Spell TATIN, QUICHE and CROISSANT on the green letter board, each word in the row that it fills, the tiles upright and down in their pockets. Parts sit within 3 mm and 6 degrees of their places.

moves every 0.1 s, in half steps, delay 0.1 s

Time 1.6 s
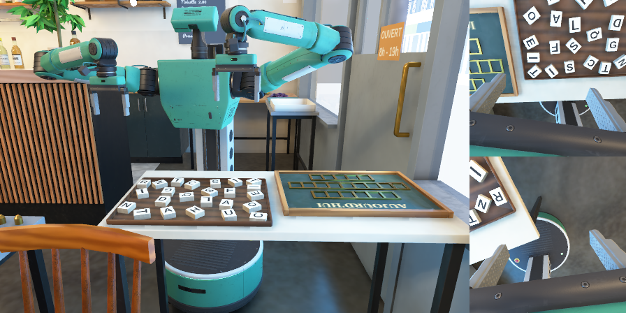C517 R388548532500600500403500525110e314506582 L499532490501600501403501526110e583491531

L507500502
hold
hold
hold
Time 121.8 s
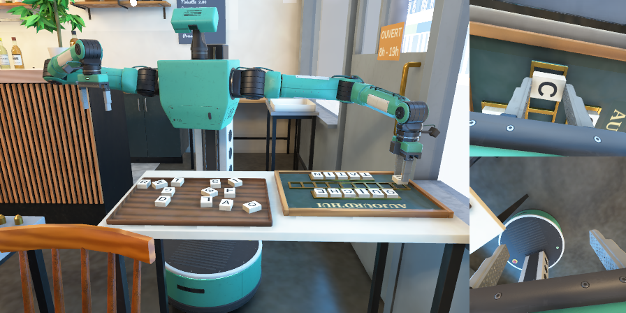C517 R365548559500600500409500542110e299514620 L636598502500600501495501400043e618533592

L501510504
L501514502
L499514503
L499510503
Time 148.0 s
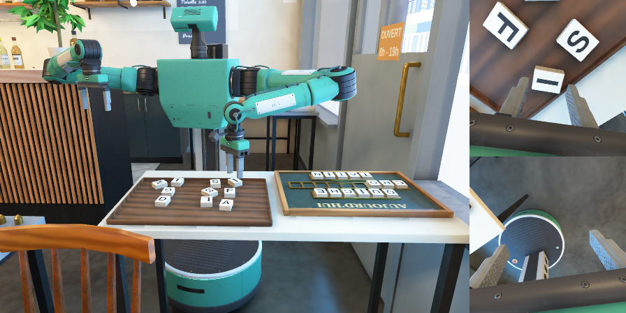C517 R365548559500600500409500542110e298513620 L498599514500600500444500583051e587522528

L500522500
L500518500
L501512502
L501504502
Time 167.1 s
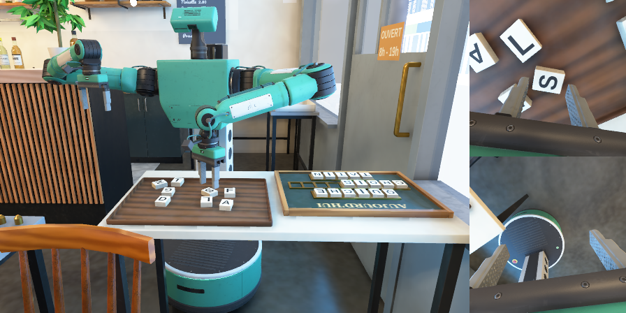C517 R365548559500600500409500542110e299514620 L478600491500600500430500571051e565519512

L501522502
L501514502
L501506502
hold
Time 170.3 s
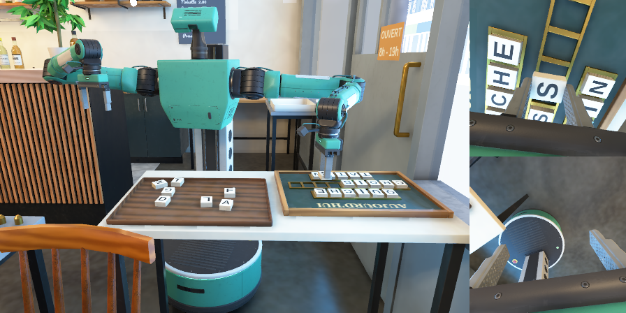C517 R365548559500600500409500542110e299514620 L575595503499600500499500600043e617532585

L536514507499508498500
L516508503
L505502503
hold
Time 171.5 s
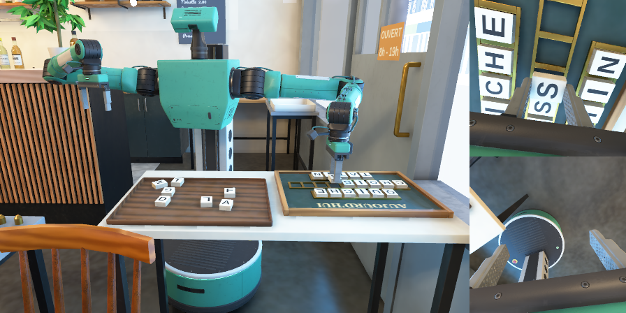C517 R365548559500600500409500542110e299514620 L582598504500600500504500600043e617533590

L500504500500502500500
L503512501
L501516502
L501516502
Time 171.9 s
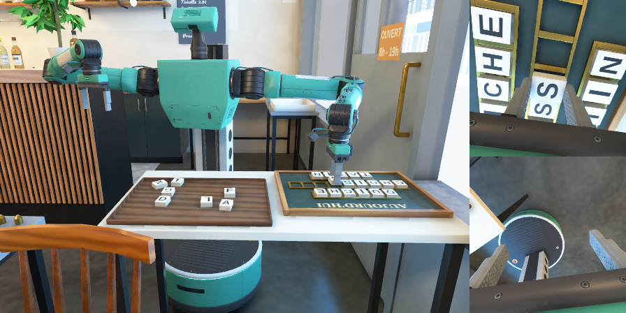C517 R365548559500600500409500542110e299514620 L582601504500600500505500600043e617533589

L501514502
L499510503
L498506501
hold
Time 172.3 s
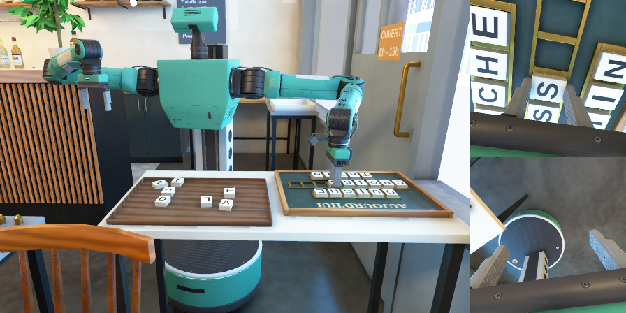C517 R365548559500600500409500542110e299514620 L582603504500600500504500600043e617533589

hold
L501500502500500500510
L501500502500500500508
hold
hold
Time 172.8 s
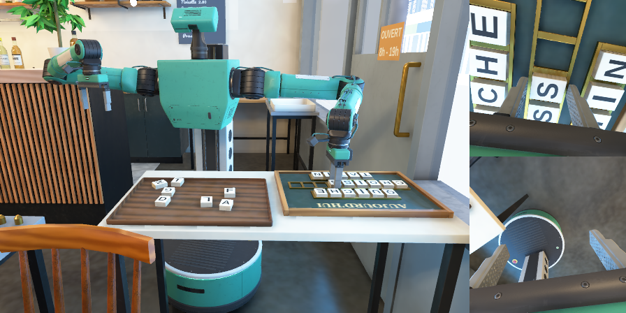C517 R365548559500600500409500542110e299514620 L582604504500600500504500600051e617532589

L499494503
L498482501
L498470501
L489468497
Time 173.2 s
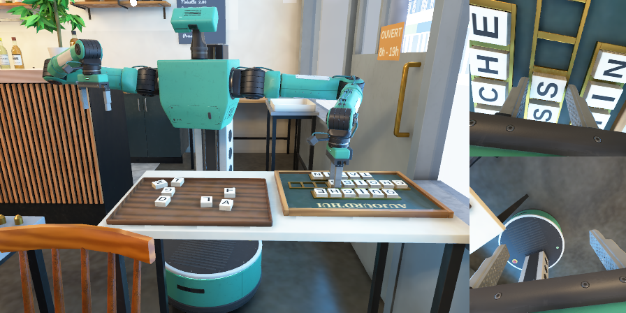C517 R365548559500600500409500542110e299514620 L582601504500600500504500600051e617532589

L477472495
L455476485500502500500
L434482477
L414486467500504500500
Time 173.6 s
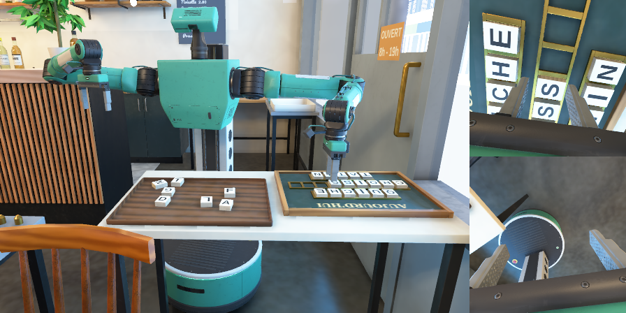C517 R365548559500600500409500542110e299514620 L574596501500600500505500600051e616530582

L401490460500504500500
L396494462500504500500
L394496462498504501500
L396498462498504501500e456474403
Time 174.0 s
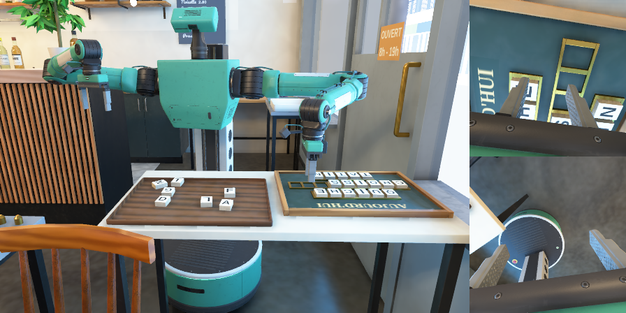C517 R365548559500600500409500542110e299514620 L552594493500600500508500600051e610525561

L395498460501504502500e449468401
L394496458501504502500
L395496460500504500500
L397498461498504501500
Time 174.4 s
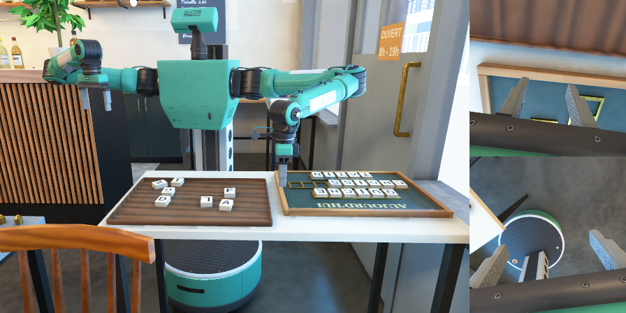C517 R365548559500600500409500542110e299514620 L529594483500600500511499599051e597520539

L398498463498504501500
L397502461498504501500
L397506461499504503500e412492423
L413512469501504502500
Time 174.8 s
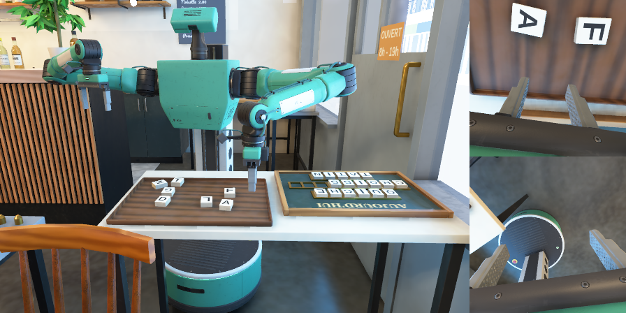C517 R365548559500600500409500542110e299514620 L509595476500600500514500599051e584518526

L431514476
L457514484498502501500
L476510491
L491504497
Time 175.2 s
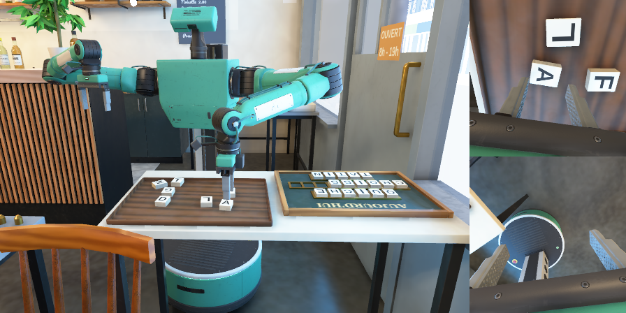C517 R365548559500600500409500542110e298514620 L493598470500600500516500599051e571518516

L498500501500500500500
hold
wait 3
L503500501
L504500501
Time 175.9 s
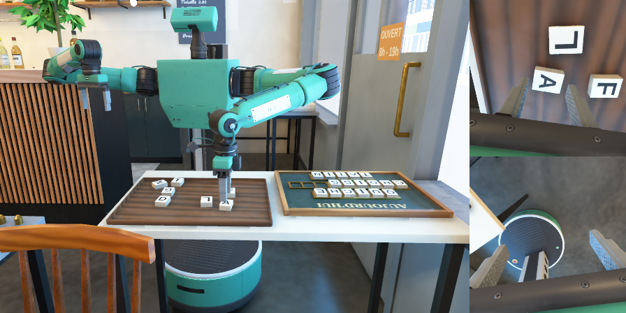C517 R365548559500600500409500542110e298514620 L491599469500600500516500599051e569519515

hold
hold
hold
L499510504
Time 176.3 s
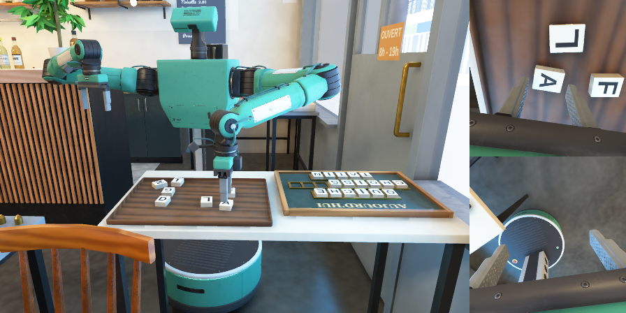C517 R365548559500600500409500542110e298514620 L492599469500600500516500599051e569519515

L497520505
L499524503
L500520500
L501512502
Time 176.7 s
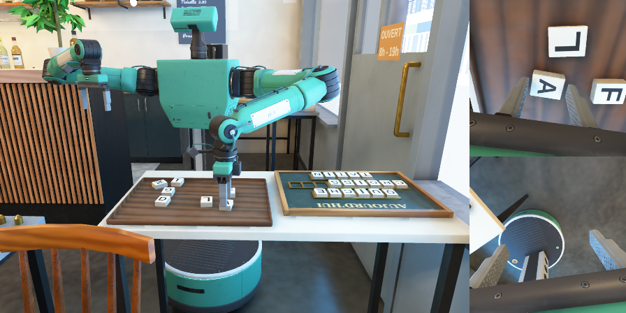C517 R365548559500600500409500542110e298514620 L491604469500600500516500599051e569521514

L501504502500500500484
L501500502
hold
hold
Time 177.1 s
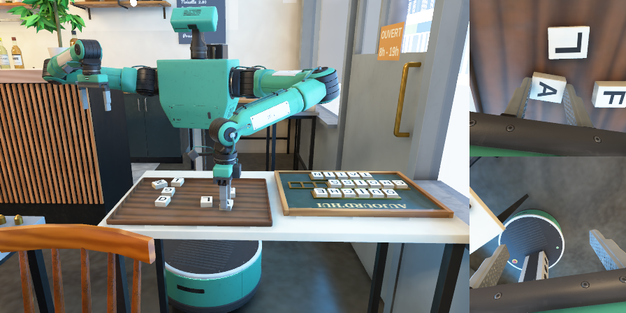C517 R365548559500600500409500542110e298514620 L491605470500600500516500599043e568522514

L503496501
L503480501500500500491e498488501
L501464502e501480502
L504460505500494500500e506484505
L513464508500486500500e511488507
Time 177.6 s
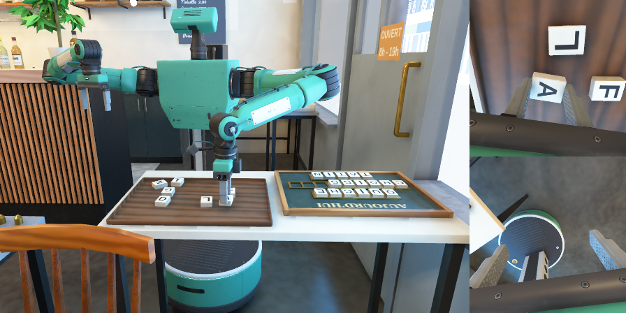C517 R365548559500600500409500542110e299514620 L492599470500600500514500599043e570518515

L523472512500474500500e519492513
L532474515500462500500e527492519
L545482521500452500500e538494528
L552488523500444500500e539494530
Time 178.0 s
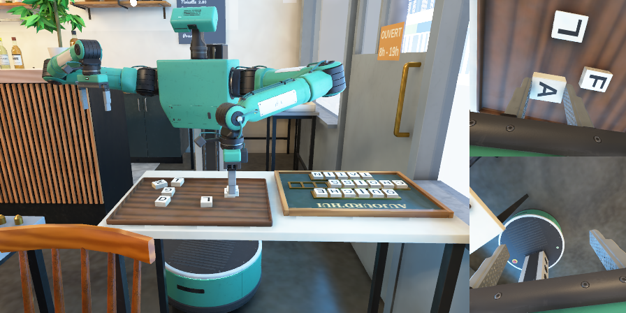C517 R365548559500600500409500542110e299514620 L499594473500600500486500599043e577516520

L552494525501440502500e539500532
L552498525501438502500
L554500525500438500500
L552498525500440500500
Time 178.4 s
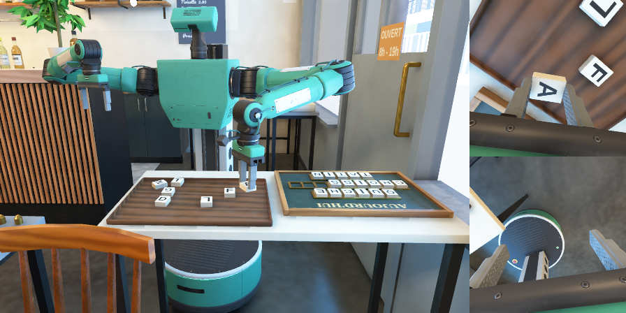C517 R365548559500600500409500542110e298514620 L511593478500600500442500582043e587517528

L552498525502440499500
L552498523502440499500e532504536
L552498523500440500500e534502540
L552498525500438500500e532506540
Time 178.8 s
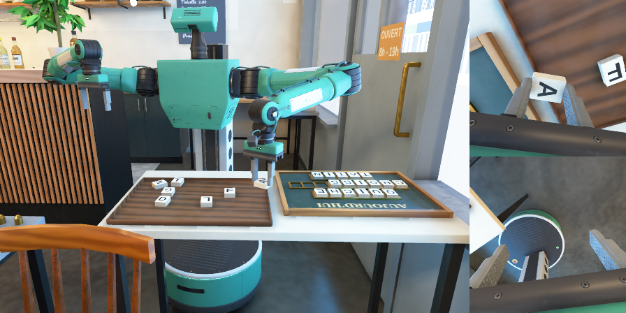C517 R365548559500600500409500542110e299514620 L521593482500600500414500552043e593518535

L552498525500438500500
L552498525500440500500
L552498525500440500500
L552498523500440500500
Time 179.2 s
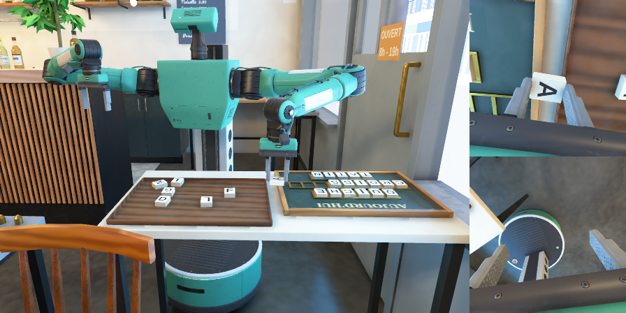C517 R365548559500600500409500542110e299514620 L534593488500600500400500500043e603521549

L552498523500440500500
L552500525500440500500
L553500527500438500500
L552498525500438500500
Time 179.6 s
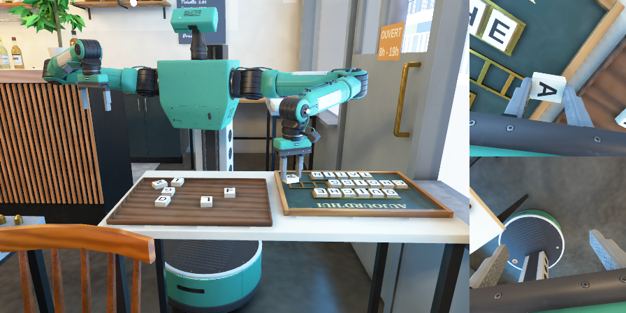C517 R365548559500600500409500542110e299514620 L546593493500600500411500454043e610525560

L550498526500440500500
L550498526500440500500
L552498523500440500500
L552500523500440500500
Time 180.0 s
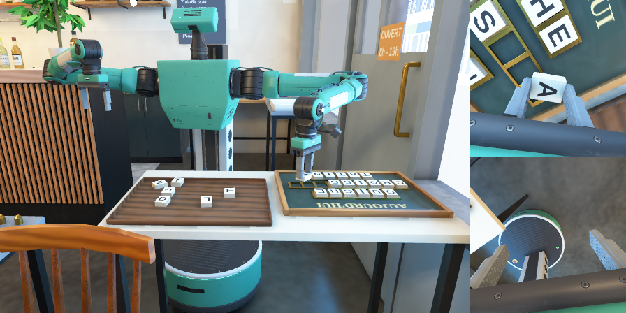C517 R365548559500600500409500542110e299514620 L556593498500600500437500423043e613527569

L552504525500440500500
L550508526500442500500
L543512522500450500500e506514540
L535514516500460500500e503516529
